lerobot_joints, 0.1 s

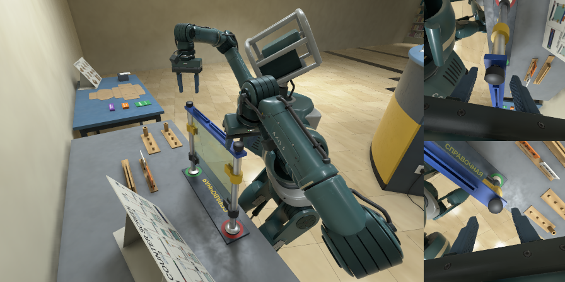R joints 154 33 -118 96 142 -99 159, 359 -154 445, -2 1 -100, 96 -27 -2, 56. L joints 142 79 -86 133 146 -92 -12, 218 200 395, 6 -47 -88, 99 14 -1, 54. Torso joints 361. Base. Camera 340 710 721, -7 -85 -52, -100 9 0
{"right_j1.pos": 153.7, "right_j2.pos": 33.4, "right_j3.pos": -117.7, "right_j4.pos": 96.3, "right_j5.pos": 142.2, "right_j6.pos": -98.7, "right_j7.pos": 159.5, "right_grip.pos": 51, "left_j1.pos": 141.6, "left_j2.pos": 78.8, "left_j3.pos": -86.3, "left_j4.pos": 133.1, "left_j5.pos": 146.2, "left_j6.pos": -91.5, "left_j7.pos": -11.9, "left_grip.pos": 49, "t1.pos": 361.0, "forward.pos": 0.0, "left.pos": 0.0, "turn_left.pos": 0.0}

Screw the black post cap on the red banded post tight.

{"right_j1.pos": 153.7, "right_j2.pos": 33.6, "right_j3.pos": -117.7, "right_j4.pos": 96.5, "right_j5.pos": 142.1, "right_j6.pos": -98.5, "right_j7.pos": 159.5, "right_grip.pos": 51, "left_j1.pos": 145.4, "left_j2.pos": 74.6, "left_j3.pos": -89.8, "left_j4.pos": 132.0, "left_j5.pos": 146.0, "left_j6.pos": -93.3, "left_j7.pos": -10.4, "left_grip.pos": 49, "t1.pos": 362.0, "forward.pos": -0.1, "left.pos": -0.1, "turn_left.pos": 0.0}
